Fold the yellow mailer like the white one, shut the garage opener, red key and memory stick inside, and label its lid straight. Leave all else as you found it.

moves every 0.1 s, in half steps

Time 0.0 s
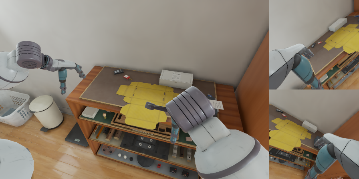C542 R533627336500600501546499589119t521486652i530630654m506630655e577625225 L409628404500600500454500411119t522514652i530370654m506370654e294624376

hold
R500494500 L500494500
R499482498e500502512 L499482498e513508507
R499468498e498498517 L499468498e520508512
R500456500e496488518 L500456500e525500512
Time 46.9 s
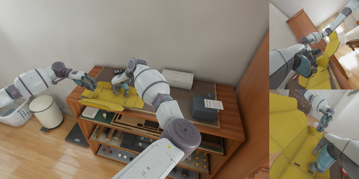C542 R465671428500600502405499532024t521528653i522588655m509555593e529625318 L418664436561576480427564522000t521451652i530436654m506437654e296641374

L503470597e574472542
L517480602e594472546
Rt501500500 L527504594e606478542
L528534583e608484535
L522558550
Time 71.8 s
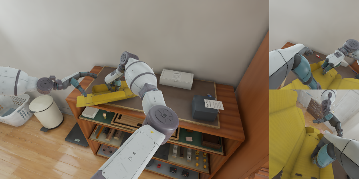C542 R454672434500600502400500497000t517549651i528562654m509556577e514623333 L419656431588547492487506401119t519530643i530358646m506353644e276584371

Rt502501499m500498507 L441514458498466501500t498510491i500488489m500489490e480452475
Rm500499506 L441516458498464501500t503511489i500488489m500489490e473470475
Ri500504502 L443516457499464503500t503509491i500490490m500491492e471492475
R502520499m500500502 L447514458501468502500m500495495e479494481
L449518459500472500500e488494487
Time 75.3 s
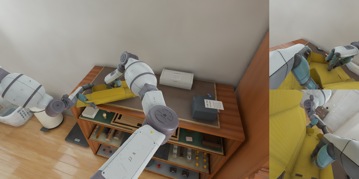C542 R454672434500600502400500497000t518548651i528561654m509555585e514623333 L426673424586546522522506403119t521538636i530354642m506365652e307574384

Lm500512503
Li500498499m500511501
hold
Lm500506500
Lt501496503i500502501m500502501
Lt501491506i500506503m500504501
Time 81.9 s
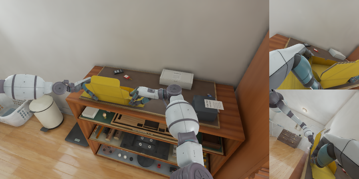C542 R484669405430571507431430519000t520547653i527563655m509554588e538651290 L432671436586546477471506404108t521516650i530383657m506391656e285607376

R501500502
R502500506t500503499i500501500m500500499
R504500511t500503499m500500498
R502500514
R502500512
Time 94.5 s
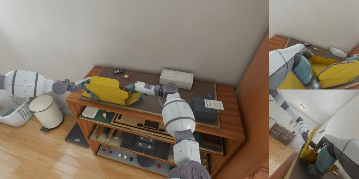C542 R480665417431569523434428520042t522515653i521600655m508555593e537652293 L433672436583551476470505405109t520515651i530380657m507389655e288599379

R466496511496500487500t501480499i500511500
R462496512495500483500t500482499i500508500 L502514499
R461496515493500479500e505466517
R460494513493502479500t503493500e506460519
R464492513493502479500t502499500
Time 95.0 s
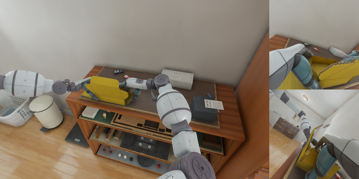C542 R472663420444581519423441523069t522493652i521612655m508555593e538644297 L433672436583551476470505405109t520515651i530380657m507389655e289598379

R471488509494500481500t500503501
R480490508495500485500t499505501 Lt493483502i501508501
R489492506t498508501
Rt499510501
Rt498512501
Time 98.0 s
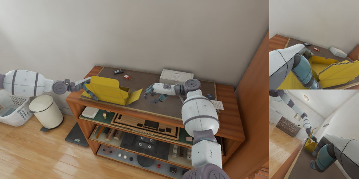C542 R510665408445581520422442524009t522535652i524574653m509554591e546640286 L433672436583551477470504405108t519514651i531381657m507389655e289597379

R501502502t500502500i500502501m500500501
Rt499499501i499503501m500500501
Rt500500501
R495502504501500504500
R483498507505500517500t500501500i500501500
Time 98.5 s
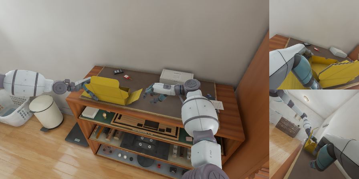C542 R509664408443580520424440523015t522533654i523582655m509554593e546640286 L433672436583551477470504405108t519514651i530381657m507389655e289597379

R474494510505500523500
R469490510503500516500
R466482513e497500503
R454476514e500492506
R441474521e497492511
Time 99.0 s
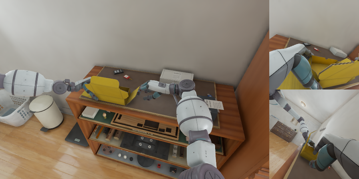C542 R499660411436574522429432522014t522534653i523582655m509554593e544643287 L433672436583551477470504405108t519514651i530381657m507389655e289597379

R426484525
R420494527
R422506527
R434514523e485512517
R445522519
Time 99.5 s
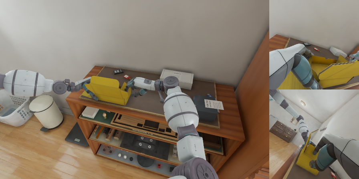C542 R481659417436574522430432522013t522534653i523579654m509554593e540646293 L433672436583551477470504405108t519514651i530381657m507389655e289597379

R459526515498500494500i499503500
R470520512495500483500i499505501
R482510508491502471500
R487510506489502464500
R487510506488500462500e510442520
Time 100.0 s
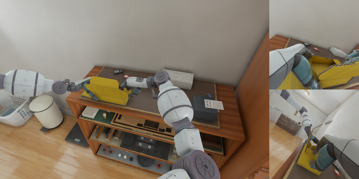C542 R475662419453586517418450526016t521533653i523584655m509554593e540641297 L433672436583551477470504405109t519514651i530381657m507389655e289597379

R487512506488500462500e506442525
R487514506488500462500e502446527
R487516506488500462500i500499500e497450530
R489516506488500462500e493452532
R489518506488502462500t500502499e489454533 L502514499
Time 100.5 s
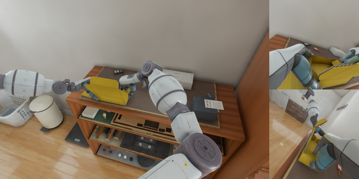C542 R473664420483598508406482530017t521532654i523583655m509554593e540627304 L433672436583551477470504405109t519514651i530380657m507389655e289597379

R491520505488502462500t500503499e485458534
R493520504488500462500t500504499e482456537
R494520506489500464500i500499499
R495518506487500464500t500505499
R497516503489500470500t500503500
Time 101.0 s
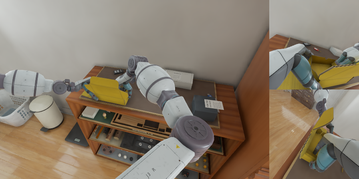C542 R473668420514599497406515531016t521532653i523582654m509554593e536616314 L433672436583551477470504405109t519514651i530380657m507389655e289597379

R499510503495500483500t500505499i500497500m500500499
R501508502t501510498i501492499m500500496
Rt502516496i502488497
Rt502514497i502489498m500500496
Rt501511498i501494499m500500496
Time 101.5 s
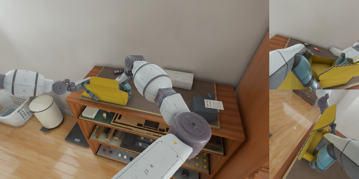C542 R473668420519598496407519531011t521534653i524576653m509554588e534614316 L433672436583551477470504405109t519514651i530380657m507389655e289597379

Rt501508499i500499500m500500496
Rt501507499m500500496 L502512499
Rt502514496i501494498m500500496
Rt503525492i503484494 L502514499
Rt504533489i504476491m500501497
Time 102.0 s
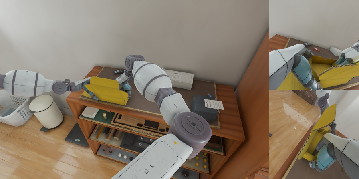C542 R473668420519598496407520531009t522535653i525573653m509555583e534614316 L433672436583551477470504405109t519514651i530380657m507389655e289597379

Ri503480492m500501497
R496504501t504532488i502486495m500501497
R496506501t504531488i502492497
R498508501499500503500
R498512501i502490496m500500499
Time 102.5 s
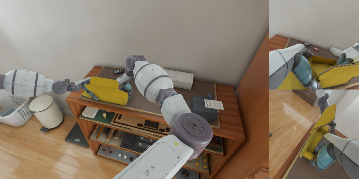C542 R475668420519598496407519531000t522541652i527564650m509556579e535614315 L433672436583551477470504405109t519514651i530380657m507389655e289597379

R500512500502500506500t504529489
R502512499504500513500
R504510499504500520500
R504510499505498523500 Lt491484502i500509502m500515498
R504512501507498523500e515524474
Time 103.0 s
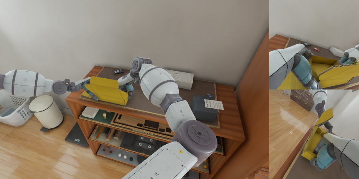C542 R475668419505600501405504531000t522543651i526566651m509556579e537618311 L433672436583551477471504405110t519514651i530379656m507389655e289597379

R503512501507500523500
R502512499503500518500
R500512500501498510500
Rt505524490i502485493
hold
hold
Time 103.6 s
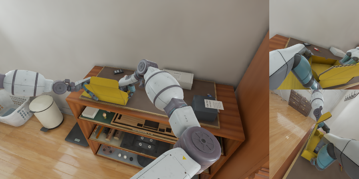C542 R476668419495600504405494531000t522544651i526567651m509556579e539622307 L433672436583551477471504405110t519514651i530379656m507389655e289597379

R497514503501500504500t505521492i501488495 Lt492486502i501509502m500514498
R499518503502500506500t505517494i501492497 Lt493488501i501507501
R499520503500500506500t504514496i500496499 Lt494489501i500506501m500513498
R499522503500500506500t504511497i500498500 Lt494490501i500506501
R499526503500500508500t504509497i500498500 Lt494491501i500506501
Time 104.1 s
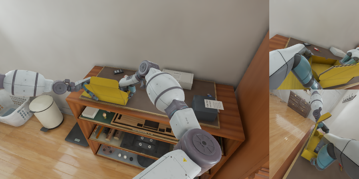C542 R476668419491600505405490531000t523544651i525569652m509556579e540624306 L433672436583551477471504405110t520514651i530378656m508389655e289597379

R496524501502500508500t500507498i501495498
R496516501t499506498i501496498 Lt494492501i500505501m499512498
Rt498505499
Ri500498499 Lm499512499
hold
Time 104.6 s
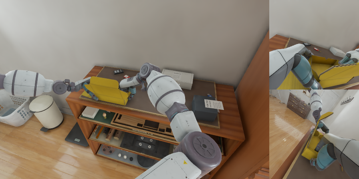C542 R476670419489599506406487531000t522542651i525568651m509556579e540626305 L433672436583551477470505405111t520515651i530378656m508389655e289597379

Rt500507498i500499500
R499512503
R499518503i500499500
R499522503t500506499
R499524503
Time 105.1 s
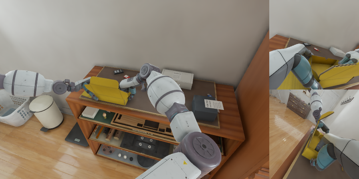C542 R476671419488599507406487531000t522542651i525569652m509556578e540626305 L433672436583551477470505405111t520515651i530378656m507389655e289598379

R499528503
R500528500
R500530500
hold
R500532500
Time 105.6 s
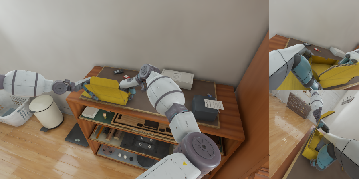C542 R475671419489599507406487531002t522541652i525569652m509557576e540626305 L433672436583551477470505405111t520515651i530378656m507389655e289598379

hold
hold
R502530499 L501504504500500500500
hold
hold
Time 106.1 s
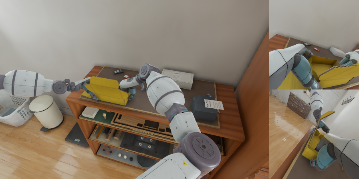C542 R475671419489599507406487531002t522541652i525569652m509557576e540627305 L433672436583551477471504405111t519515651i530378656m507389655e289598379

hold
L501504504500500500500
hold
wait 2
Lt496493501i501504501m500511499
R502532499 Lt498497501i500501501m500505500
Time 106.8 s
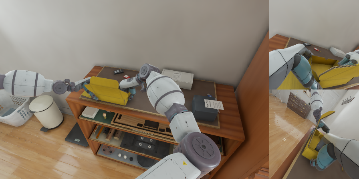C542 R475671419489599507406487531002t522541652i525569652m509557576e540626305 L433672436583550477471504404111t519515650i530378656m507389655e289597379

Lt500500499i500499500m500499500
Lt500500499
R502532499 Lt500500499i500498500
Lt500501500i500499500m500499500
Lt500502499i500498499m500498500
Lt500506498i500492497m500493500
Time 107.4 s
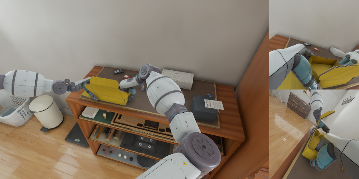C542 R475671419489599507406487531002t522541652i525569652m509557576e540627305 L433672436583551477471504405115t518517649i530377656m507386655e289598379

Lt502509495i500487494m499487499
Lt503511494i500485492m499482498
Lt502509495i500489494m499482495
Lt499504498i500494497m499485494
Lt500500499
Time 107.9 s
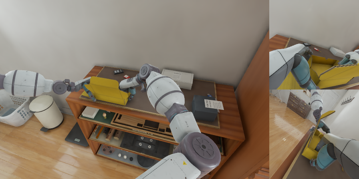C542 R475671419489599507406487531002t522541652i525569652m509557575e540627305 L433672436583551477471505405119t521530643i530360647m506363651e289598379

Lt501498501
Lt501498501
Lt503498501m500499499
Lt502498501
Lt503498502
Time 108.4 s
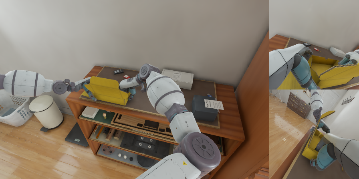C542 R475671419489599507406487531002t522541652i525569652m509557575e540627305 L433672436583551477471505405119t523527644i530359647m506359648e289598379

hold
Lt498499501
Lt497499500
hold
L502506506503500501500
hold
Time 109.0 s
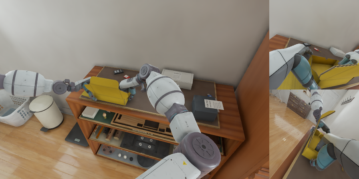C542 R475671419489599507406487531002t522541652i525569652m509557575e540627305 L433672436583551477471505405119t522525645i530359647m506358648e289597379

L504504505
hold
hold
hold
R502526499
R502520499
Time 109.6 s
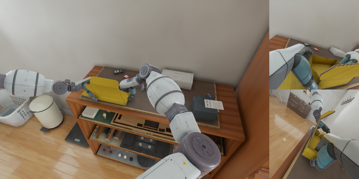C542 R475671419489599507406487531002t522541652i525569652m509557576e540627305 L433672437583551477471506405119t521525645i530359647m506358648e290597380

R500518500t501510498i501496500
R500516500
R502514499
R503514501i500496498
hold
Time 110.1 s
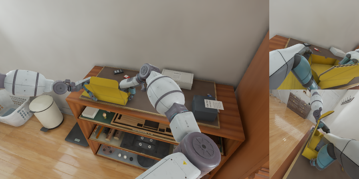C542 R475671419489599507406487531001t522541652i525568653m509556577e540627305 L433672437583551477471506405119t521525645i530359647m506358648e290597380

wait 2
Rt501507498i501497499
Rt500502500i500499500m500500501
R500512500t500501500i500499500
Rt500501500i500499500
Rt500501500i500499500
Rm500500501
Ri500500499m500500502
hold
Rt500503499m500499502
Rm500499503
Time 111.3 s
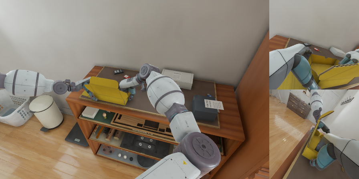C542 R475671419488599507406487531003t521540653i525569652m509557576e540627305 L433672437583551477471506405119t521525645i530359647m506358648e290597380

hold
Rt500502500i499508503m500498517
Rt500505499i499505502m500498515
Rt501508498i500499500m500499509
Rt500499500i500502500m499501506
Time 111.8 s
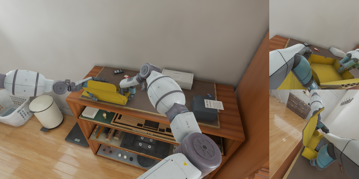C542 R476670419488599508406486531000t522542653i524573654m509553584e540626304 L433672437583551477471506405119t521525645i530359647m506358648e290597380

R501524502m499501506
R501526502t500497501i499504501m499501508
Rm500501509
R501528502m500501510
Rt500501500m500502511
Rm499502512
